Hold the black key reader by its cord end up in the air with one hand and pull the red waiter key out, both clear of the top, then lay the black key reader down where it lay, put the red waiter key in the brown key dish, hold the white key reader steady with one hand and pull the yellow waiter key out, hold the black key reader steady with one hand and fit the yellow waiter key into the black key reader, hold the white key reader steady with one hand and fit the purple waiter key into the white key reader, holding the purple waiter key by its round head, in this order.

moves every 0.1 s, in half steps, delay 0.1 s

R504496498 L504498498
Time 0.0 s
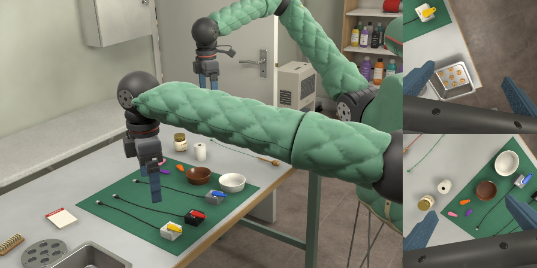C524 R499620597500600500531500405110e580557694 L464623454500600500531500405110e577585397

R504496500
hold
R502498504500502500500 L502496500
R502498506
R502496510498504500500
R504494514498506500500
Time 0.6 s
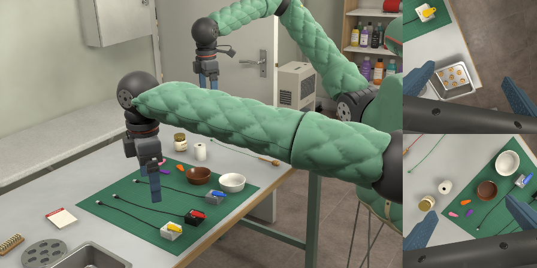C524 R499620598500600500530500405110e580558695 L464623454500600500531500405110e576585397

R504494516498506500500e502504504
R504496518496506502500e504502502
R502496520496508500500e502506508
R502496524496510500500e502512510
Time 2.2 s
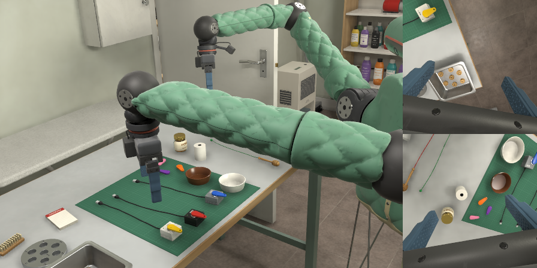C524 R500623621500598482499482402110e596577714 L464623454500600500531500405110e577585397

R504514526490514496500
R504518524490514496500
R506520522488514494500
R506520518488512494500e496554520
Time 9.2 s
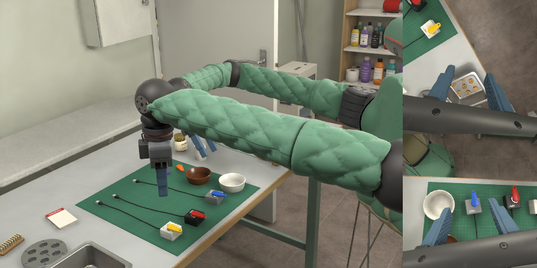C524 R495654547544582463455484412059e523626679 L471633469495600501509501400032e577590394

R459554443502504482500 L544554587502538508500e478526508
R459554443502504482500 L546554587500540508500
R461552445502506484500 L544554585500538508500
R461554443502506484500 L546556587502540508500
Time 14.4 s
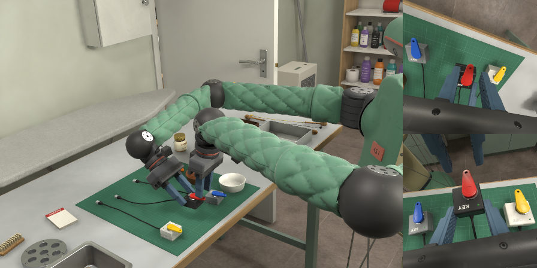C524 R481672518563567461447500415044e506635651 L490664510486599509447500415032e567602400

L500516500
L502506498
L502502498
hold
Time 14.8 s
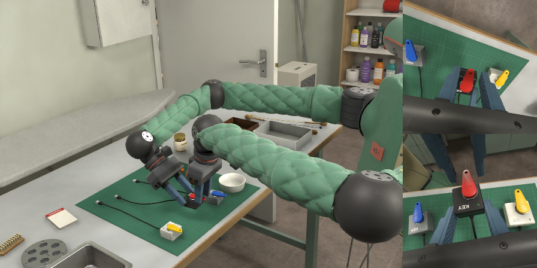C524 R481672518563567461447500415044e506635651 L490667511486599509447500415032e566604400

L502498500500500500468
hold
hold
hold
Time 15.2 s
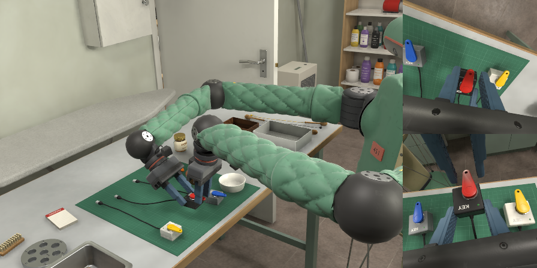C524 R481672518563567461447500415044e506635651 L490668511486599509447500415016e566604400

hold
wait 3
L502490498
L504482498
L504472498
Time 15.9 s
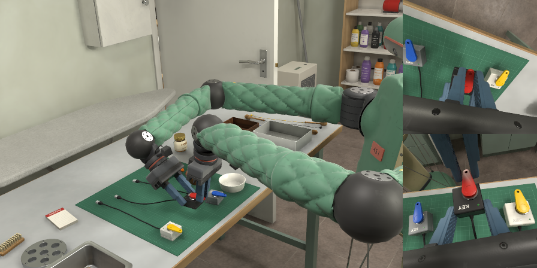C524 R481672518563567461447500415044e506635651 L490667511486599509447500415015e566604400

L506466498
L506466498
L506472498
L504482498e496498504
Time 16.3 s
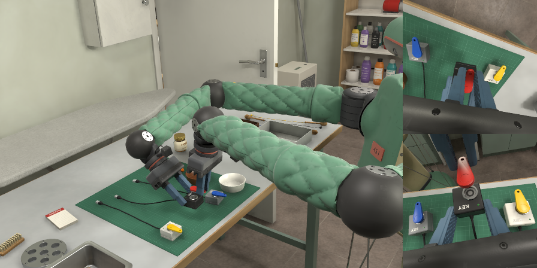C524 R481672518563567461447500415044e506635651 L490660511486599509447500415015e567601400

L502492498e494500506
hold
hold
R502510498
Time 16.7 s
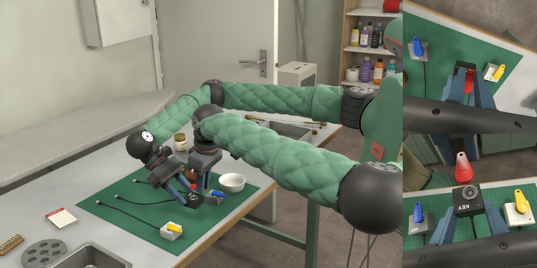C524 R481673518563567461447500415044e506635651 L490660510486599509447500415015e567600400

R502528498
R502548498
R502558500
R504554500
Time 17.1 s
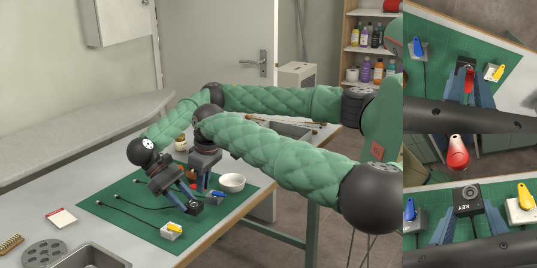C524 R480682518563567461448500415044e506639651 L490660510486599509447500415015e567600400

R504536500
R502518498
R502506498500500500516
hold
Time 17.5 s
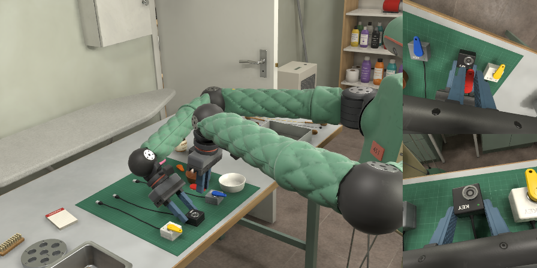C524 R481688518563567461447500415044e506642651 L490660510486599509447500415015e567600400

hold
hold
hold
hold
R502496500 L502498510
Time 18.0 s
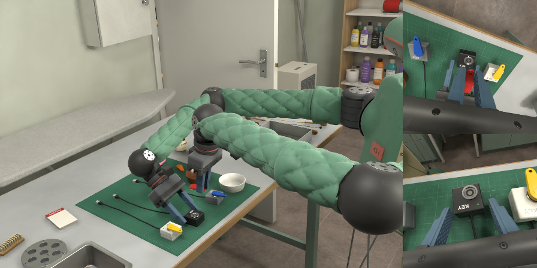C524 R481688518563567461447500415060e506642651 L490660510486599509447500415015e567600400

R500492500 L502502524
R496488502 L501510550
R494482504e496492490 L499514572
R490478508 L500518592
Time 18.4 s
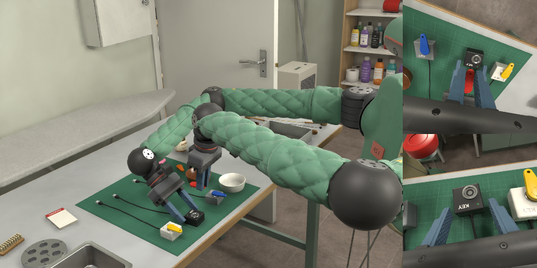C524 R480686519563567461447500415060e506642651 L490661518486599509447501415015e564600404

R488474508 L500520602e443510581
R484472510 L500522608e444510589
R480468512500502502500 L498522606500500500500
R474472514 L500522606
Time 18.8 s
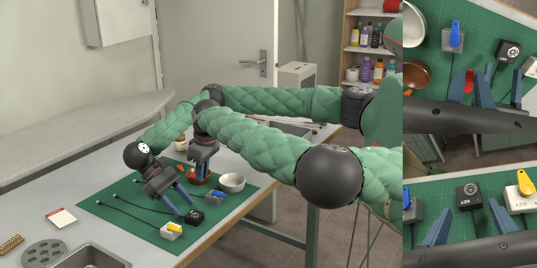C524 R476682521563567461447500415060e506639651 L489666539486599509447500415015e554600419

R472476516500502500500 L498522606
R474482514500504500500 L498522608
R478488514 L500522604e460520599
R482492512500502500500 L500520592e468518589
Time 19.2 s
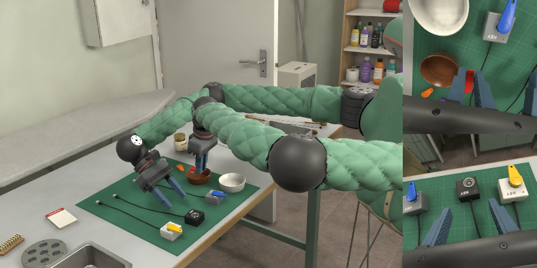C524 R470677525562567459445500416060e507637652 L488673565487599508447500415015e543603444

R486492508500502500500 L499520578
R492494504 L499522550500500500500
R496496502 L500518524
L500510506
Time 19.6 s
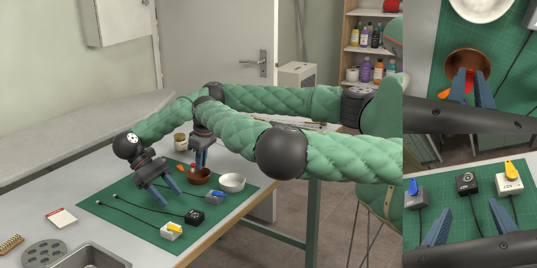C524 R467677527562567459445500417060e507637652 L488677577487599508447500415015e539605455

hold
hold
R502496500
L502498500
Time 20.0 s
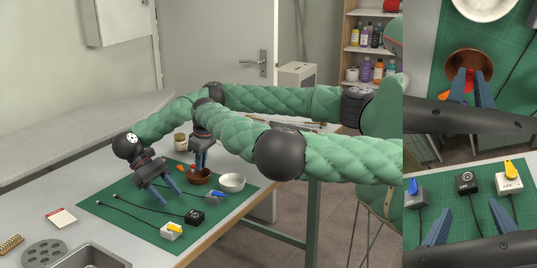C524 R467677527562567459445500417060e507637653 L488678577487599508447500415015e539605455

L502506498
L504516498
L504530500
L502540500
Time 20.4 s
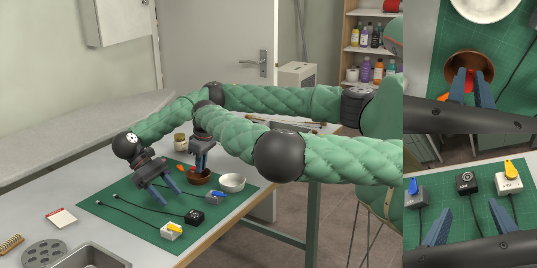C524 R467677527562567459445500417060e507637653 L488682577487599508447500415015e539608455

L502536500
L502524498
L502512498
L502504498500500500510
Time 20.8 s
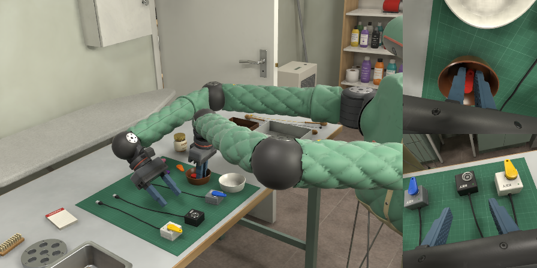C524 R467677527562567459445500417060e507637653 L488688577487599508447500415015e538611455

L504500500500500500507
hold
L502496498
hold
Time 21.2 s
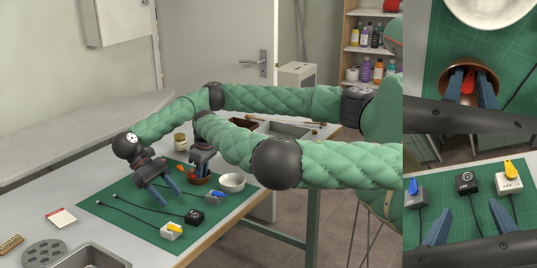C524 R467677527562567459445500417060e507637653 L488689577487599508447500415022e538611456

hold
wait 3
R502496498 L504486500
R502496496 L506472496
R500498492500502500500 L508450488
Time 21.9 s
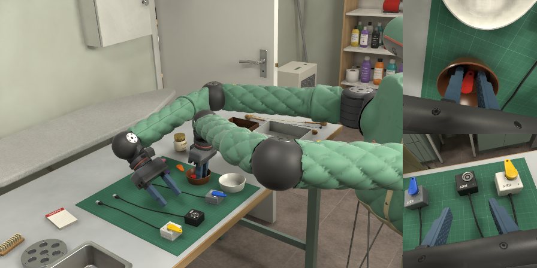C524 R467677526562567459445500417060e506637652 L488687577487599508447500415022e538610455

R500498488 L510438476
R498498484 L509442448500502500500e515478458
R496498480 L505460420500502502510
R496500474 L498476398500502502500
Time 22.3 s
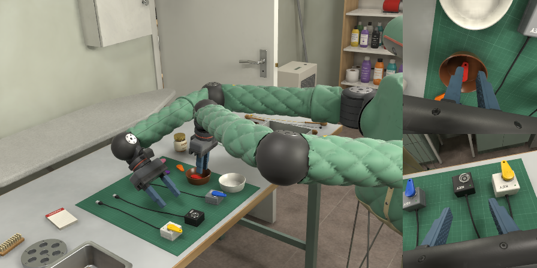C524 R466677524562567458444500417060e505637650 L489676569487599508447500415022e542603445

R495502472500502500500 L498492394500504500500
R491502472 L494498392
R489502468500502500500 L492498392500502500500e533516417
R491500466500502502500 L484496390500504500500e535514421
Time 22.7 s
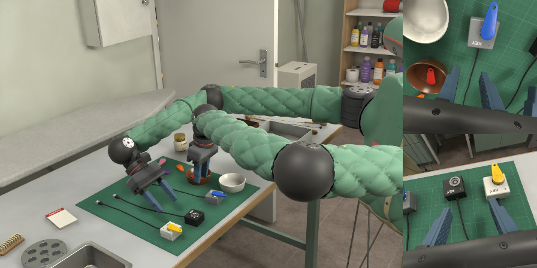C524 R464678518561567457443500418060e503638644 L488675547486599509445500416032e549605426

R491500466 L476496390
R491498468500502500500e485502456 L466496393500502500500
R493502472 L460498399500502500500
R494500476500502500500 L454498401500504502500
